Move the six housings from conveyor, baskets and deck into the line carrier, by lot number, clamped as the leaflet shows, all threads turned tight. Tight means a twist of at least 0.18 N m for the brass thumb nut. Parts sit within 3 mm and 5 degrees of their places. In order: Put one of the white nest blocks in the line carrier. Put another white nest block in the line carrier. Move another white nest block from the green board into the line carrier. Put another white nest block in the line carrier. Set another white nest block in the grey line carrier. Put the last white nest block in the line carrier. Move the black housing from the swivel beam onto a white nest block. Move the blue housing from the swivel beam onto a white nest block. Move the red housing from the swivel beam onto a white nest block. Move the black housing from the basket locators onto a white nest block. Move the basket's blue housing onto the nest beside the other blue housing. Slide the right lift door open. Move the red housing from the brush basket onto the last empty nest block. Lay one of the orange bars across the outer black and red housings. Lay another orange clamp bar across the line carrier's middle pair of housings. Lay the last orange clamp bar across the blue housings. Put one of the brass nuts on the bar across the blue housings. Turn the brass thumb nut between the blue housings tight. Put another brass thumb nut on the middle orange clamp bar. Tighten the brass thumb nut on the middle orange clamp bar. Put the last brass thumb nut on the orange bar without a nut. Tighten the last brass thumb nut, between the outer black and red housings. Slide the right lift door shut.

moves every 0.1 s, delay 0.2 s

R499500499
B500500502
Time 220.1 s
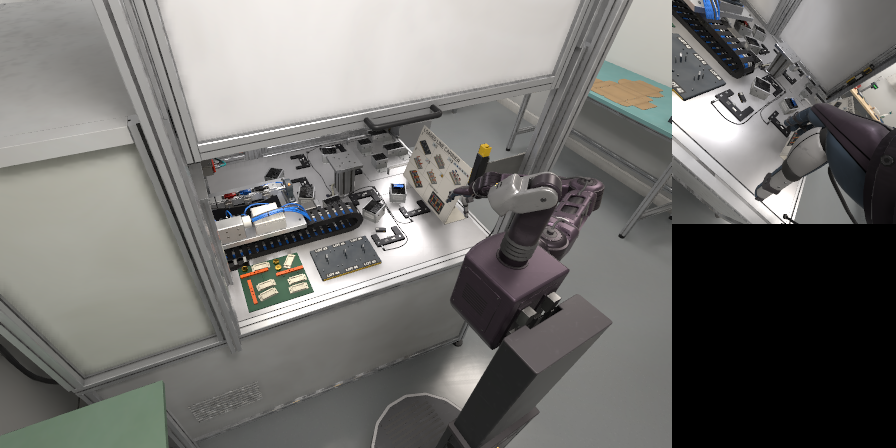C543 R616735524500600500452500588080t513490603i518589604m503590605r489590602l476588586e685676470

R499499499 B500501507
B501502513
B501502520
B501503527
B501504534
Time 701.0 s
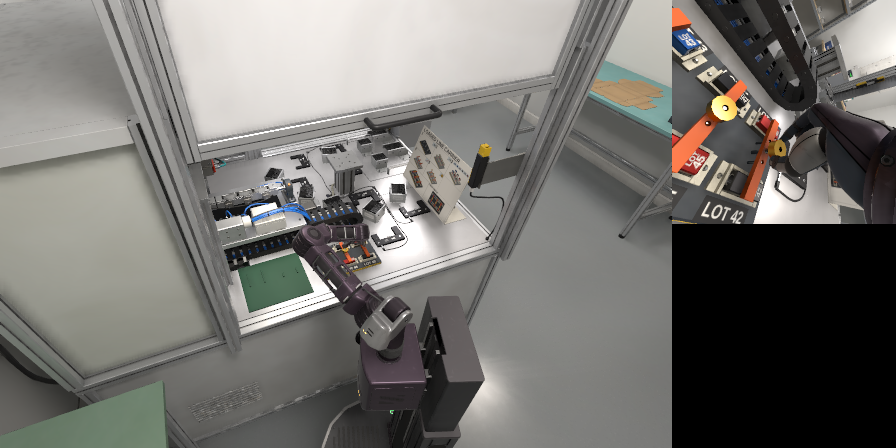C543 R530792533532594510478497598010t512524604i513555605m505538553r491536547l481536542e478723466

hold
hold
hold
hold
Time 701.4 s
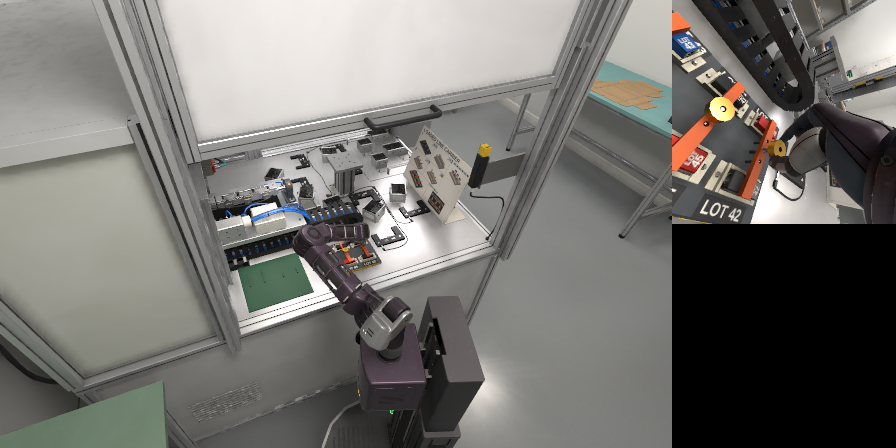C543 R530791533532594510478497598010t512524604i513555605m505538553r491536547l481536542e478722466

R500498499
hold
R500499499
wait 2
R500500500499500500500
R501500500498500501500
R501501500
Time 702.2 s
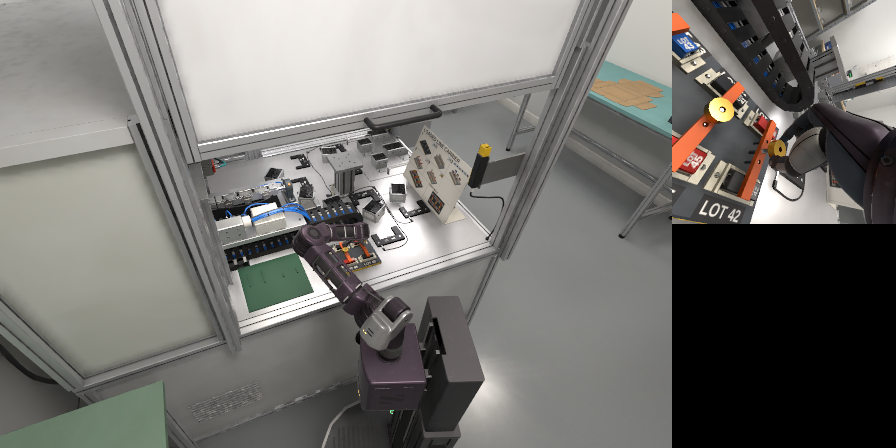C543 R530791533532594510478497598010t512524604i513555605m505538553r491536547l481536542e478722466

R501502499
R500502499
R500502499
hold
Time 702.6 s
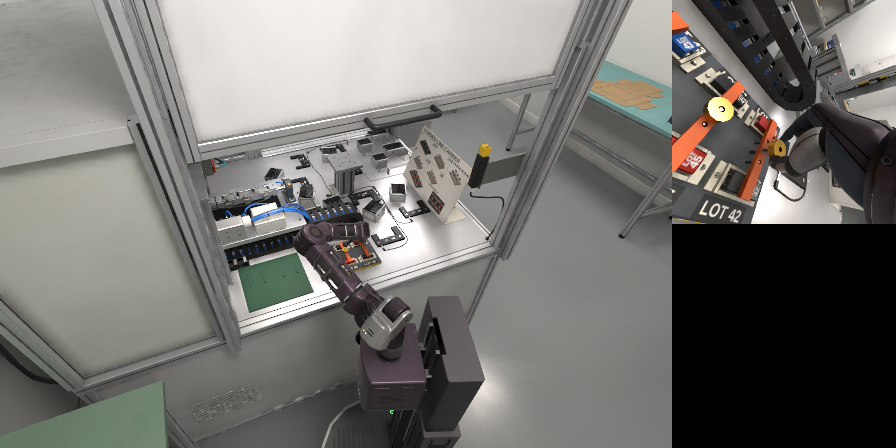C543 R530791533531595509478498598010t512524604i513555605m505538553r491536547l481536542e479721467

R500501499
R500502499
R500503499
R500503499
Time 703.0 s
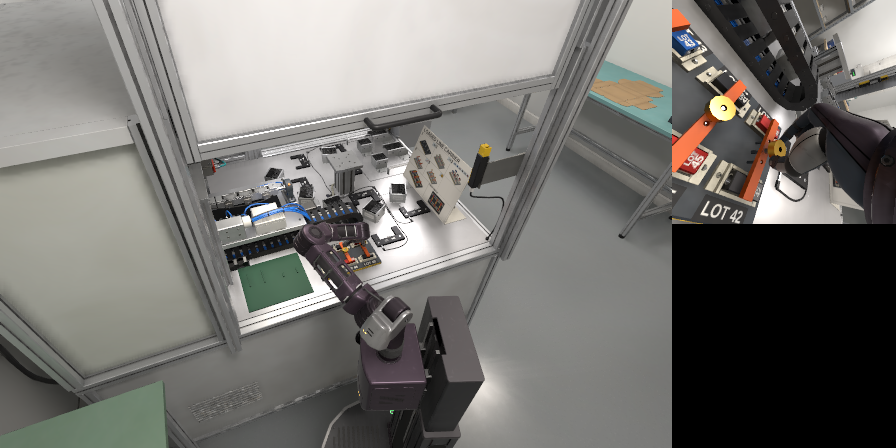C543 R530792533531595509478498598010t512524604i513555605m505538553r491536547l481536542e479722467

R500502498
R500502498
R500502499
hold
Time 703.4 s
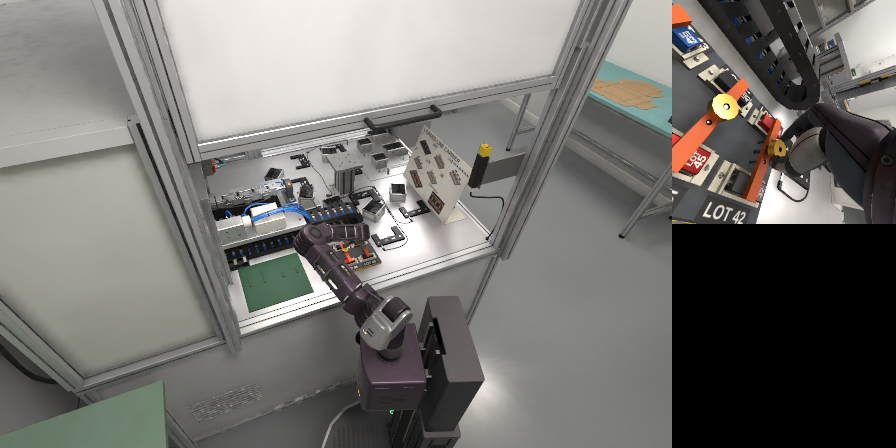C543 R530793533531595509478498598010t512524604i513555605m505538553r491536547l481536542e479723467

R500501499
hold
hold
hold
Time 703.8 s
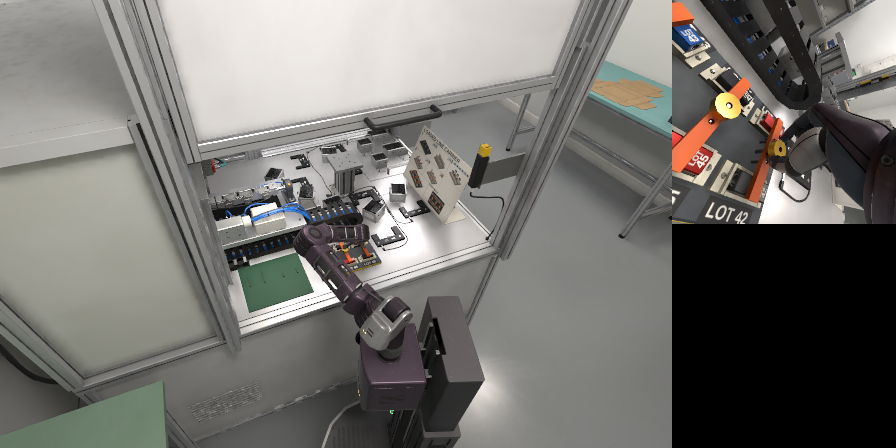C543 R530794533531595509478498598011t512523605i512556605m505538553r491536547l481536542e479723468

Rt501507498i501493498
Rt501500500i500499500
Rt500498500i500502500
Rt500496500i500504500
Rt500491500i500508500m500500502r500500501l500500501
Ri500508500m500500505r501497503l501498503
Rt500495500i500505500m500500506r500498505l501498505
Ri500501500m500500505r500499503l500499503
Rm500500504r500500502l501498503
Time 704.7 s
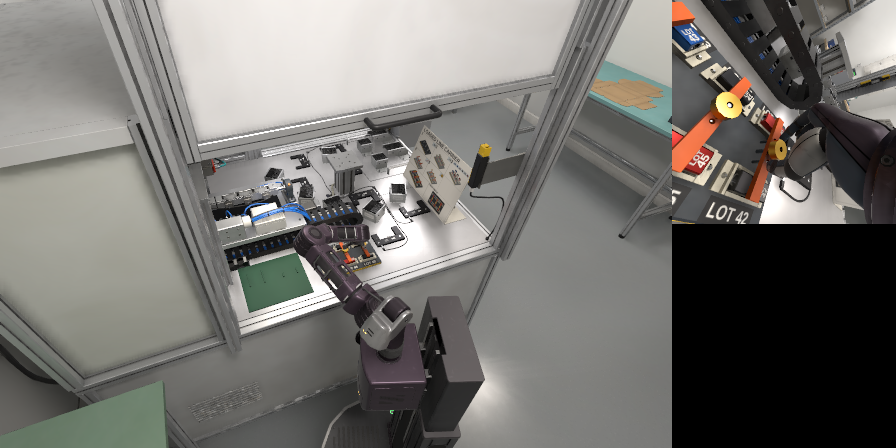C543 R530795533531595509478498598023t512515605i512564605m505537556r492534549l482534544e479724468

Rm500499504r500501503l500499502
R501499499499500503500l501499502
R502500497498500509500
R503500496497500513500r500500502l500500501
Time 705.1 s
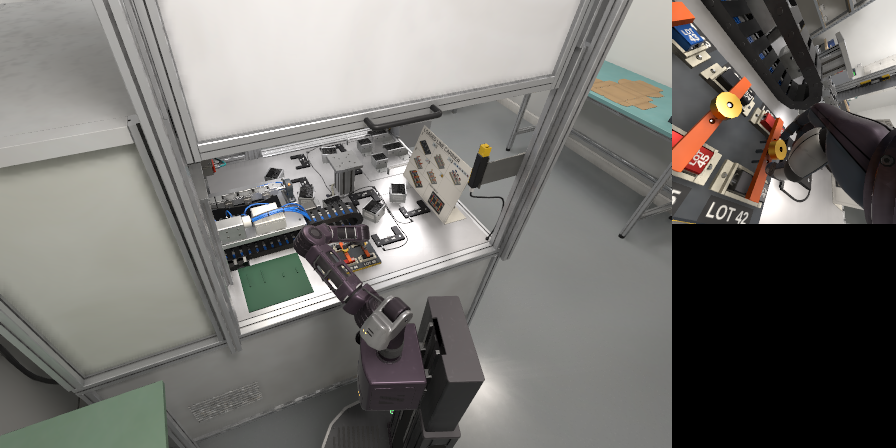C543 R530794533531595509478498598024t512514605i512564605m505537561r492534552l482533548e479724468

R504501495496500515500l500500501
R503500496495500515500
R503500496495500515500r500499501
R505500495497500512500
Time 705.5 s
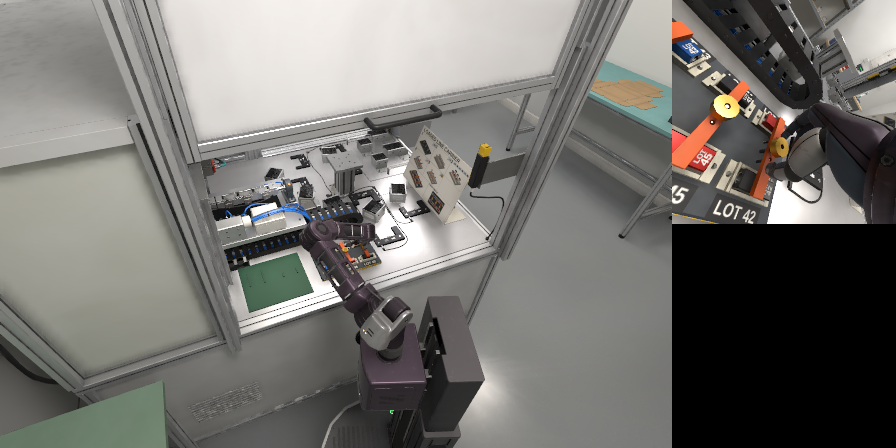C543 R531795531513599504478499598023t512514605i512564605m505536562r492534555l482533549e487719472

R509500493
R511500491
R511500489e506498503
R508500487i501493500
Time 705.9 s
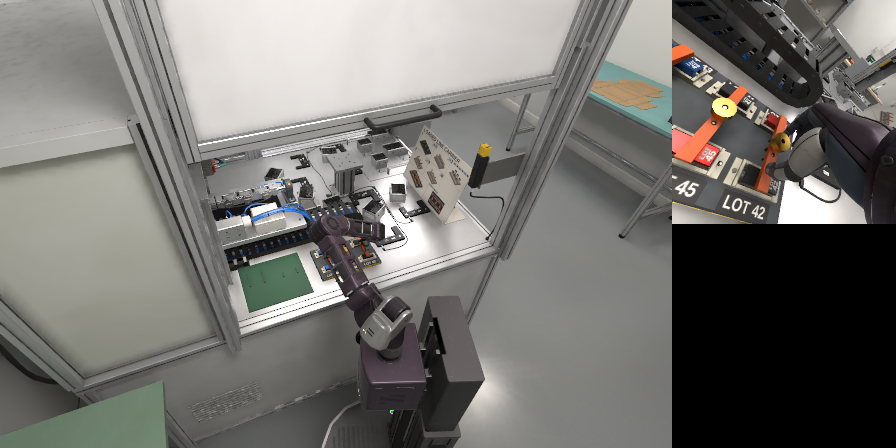C543 R532795530500600500478500598025t512514605i512569606m505536562r492534556l482533550e493718476

R503500486i501491499
R496499486i502489499
R490499488499499500500i503489499
R486500492i503491500
